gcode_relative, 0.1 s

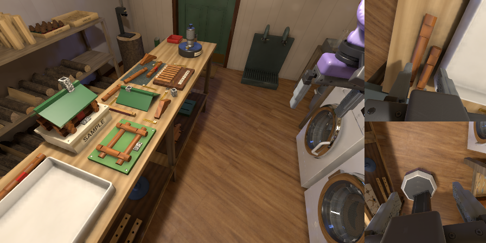R 480 -300 1208, 0 0 -100, -22 -97 0, 94. L 93 721 967, 0 1 -100, -12 -99 -1, 45. Base. Camera 130 8 1488, 68 7 -73, 10 -100 0

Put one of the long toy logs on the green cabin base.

T2 G91 G1 X-9.9 Y8.8 Z-0.2 A-0.3 B0.0 C-1.8 S45.5
